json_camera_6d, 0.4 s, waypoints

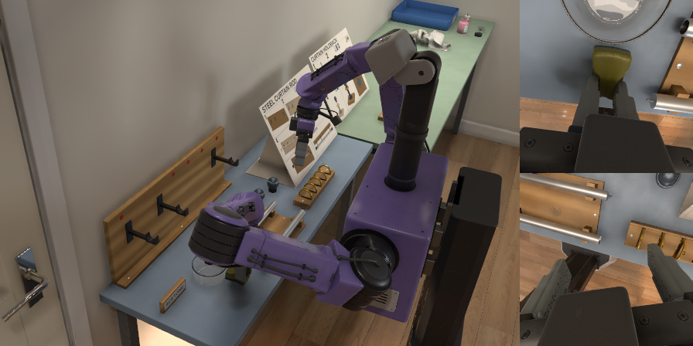R 120 -51 1671, -15 93 34, 8 -33 94, 94. L -43 259 1440, -4 83 56, 48 -47 74, 20. Base. Camera 1073, 4 -83 -55
{"right": {"position": [0.120, -0.051, 1.671], "rotation": [-0.985, -0.172, 0.028, 0.084, -0.329, 0.941], "gripper": 0.094}, "left": {"position": [-0.043, 0.259, 1.440], "rotation": [-0.874, -0.297, 0.384, 0.484, -0.474, 0.736], "gripper": 0.020}, "base": [0.000, 0.000, 0.000]}

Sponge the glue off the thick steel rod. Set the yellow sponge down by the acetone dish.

{"right": {"position": [0.121, -0.050, 1.671], "rotation": [-0.984, -0.178, 0.030, 0.089, -0.331, 0.939], "gripper": 0.094}, "left": {"position": [-0.045, 0.284, 1.456], "rotation": [-0.872, -0.293, 0.392, 0.488, -0.468, 0.737], "gripper": 0.060}, "base": [0.000, 0.000, -0.001]}
